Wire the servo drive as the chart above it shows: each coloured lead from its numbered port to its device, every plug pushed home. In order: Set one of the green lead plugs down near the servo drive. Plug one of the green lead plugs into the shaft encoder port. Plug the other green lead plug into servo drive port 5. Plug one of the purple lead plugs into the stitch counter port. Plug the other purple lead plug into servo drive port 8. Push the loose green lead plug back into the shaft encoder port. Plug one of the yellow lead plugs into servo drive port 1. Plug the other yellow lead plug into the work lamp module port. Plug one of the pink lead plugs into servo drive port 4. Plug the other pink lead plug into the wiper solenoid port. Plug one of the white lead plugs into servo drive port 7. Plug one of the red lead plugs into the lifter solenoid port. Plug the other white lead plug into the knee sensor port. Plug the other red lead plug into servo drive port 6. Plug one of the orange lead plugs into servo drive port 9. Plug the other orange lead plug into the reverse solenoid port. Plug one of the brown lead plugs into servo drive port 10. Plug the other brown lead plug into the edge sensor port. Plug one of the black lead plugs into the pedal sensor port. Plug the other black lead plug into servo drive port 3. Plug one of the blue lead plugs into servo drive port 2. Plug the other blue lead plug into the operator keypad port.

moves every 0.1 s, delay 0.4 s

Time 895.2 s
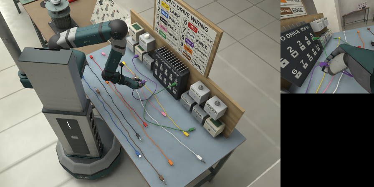C553 R502811504565553555560508421004t515533624i516560625m507545564e471698496

R508505497 B500500500
R518511494500501500500
R529517494
R538519496t501507498i501493498
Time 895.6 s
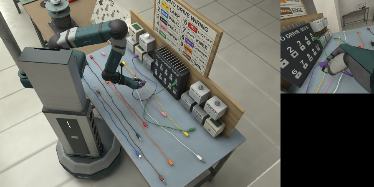C553 R502811504565553555560508421004t515533624i516560625m507545564e471698496

R541518501499499501500t501509497i501491497m500500499
R538514506499498501500t501510497i502490497
R530509508500498500500t501511496i502488496
R520505507500498500500t501512496i502486495
